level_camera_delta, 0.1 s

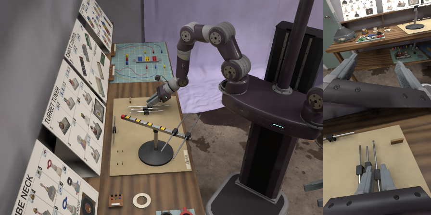R -59 1029 1414, -76 64 -7, -9 1 100, 21. L 567 961 752, -97 22 -11, -3 35 93, 94. Base. Camera 1075, 0 60 80, 100 -1 0

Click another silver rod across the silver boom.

R500500500500500500479 L500500500 B500500500
